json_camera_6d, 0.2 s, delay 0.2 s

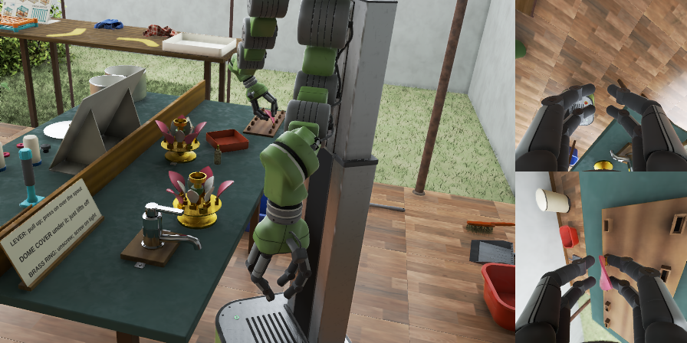R 54 -245 2190, 52 82 24, -82 41 41, 17, tips 19 -16 146, 18 17 147, -18 16 147, -18 -17 147. L 34 209 921, -7 90 43, -96 7 -29, 17, tips 18 16 146, 18 -16 146, -18 -16 147, -18 16 146. Base. Camera 796, 6 -90 -43
{"right": {"position": [0.054, -0.245, 2.190], "rotation": [-0.235, 0.409, -0.882, -0.819, 0.405, 0.407], "gripper": 0.017, "thumb": [0.019, -0.016, 0.146], "index": [0.018, 0.017, 0.147], "middle": [-0.018, 0.016, 0.147], "ring": [-0.018, -0.017, 0.147]}, "left": {"position": [0.034, 0.209, 0.921], "rotation": [0.287, 0.434, -0.854, -0.956, 0.068, -0.287], "gripper": 0.017, "thumb": [0.018, 0.016, 0.146], "index": [0.018, -0.016, 0.146], "middle": [-0.018, -0.016, 0.147], "ring": [-0.018, 0.016, 0.146]}, "base": [0.000, 0.000, 0.000]}

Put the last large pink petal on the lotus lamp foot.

{"right": {"position": [0.055, -0.243, 2.191], "rotation": [-0.235, 0.409, -0.882, -0.819, 0.405, 0.406], "gripper": 0.003, "thumb": [0.019, -0.009, 0.147], "index": [0.018, 0.009, 0.147], "middle": [-0.018, 0.008, 0.147], "ring": [-0.018, -0.009, 0.147]}, "left": {"position": [0.034, 0.209, 0.921], "rotation": [0.287, 0.436, -0.853, -0.956, 0.068, -0.287], "gripper": 0.016, "thumb": [0.018, 0.015, 0.146], "index": [0.018, -0.017, 0.146], "middle": [-0.018, -0.016, 0.147], "ring": [-0.018, 0.016, 0.146]}, "base": [0.000, 0.000, 0.000]}
